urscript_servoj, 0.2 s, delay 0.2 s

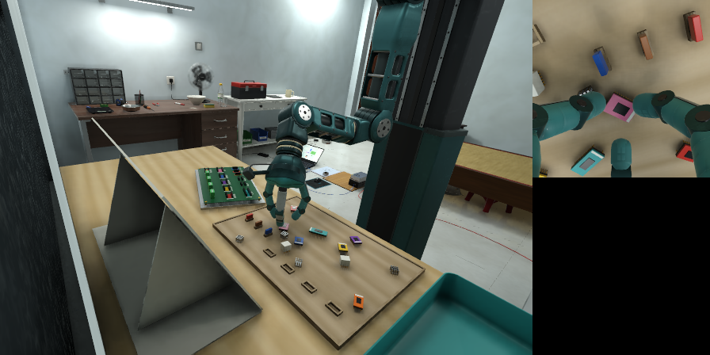R joints -4 -5 109 30 -77 130, 386 73 49, 0 0 -100, -59 -81 0, 36, tips 0 -24 152, 17 10 153, -30 17 153. Torso joints 761. Base. Camera 681 582 400, -40 -83 -39, -91 41 7
servoj([-0.0611, -0.0951, 1.9055, 0.5290, -1.3511, 2.2713])
rq_move(193)
set_thumb([0.000, -0.024, 0.152])
set_index([0.017, 0.010, 0.153])
set_middle([-0.030, 0.017, 0.153])
set_torso([0.761])
set_base([0.000, 0.000, 0.0000])

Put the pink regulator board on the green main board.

servoj([-0.0613, -0.0966, 1.8879, 0.5314, -1.3353, 2.2607])
set_thumb([0.000, -0.023, 0.152])
set_index([0.016, 0.009, 0.153])
set_middle([-0.032, 0.019, 0.153])
set_base([0.000, 0.000, -0.0003])
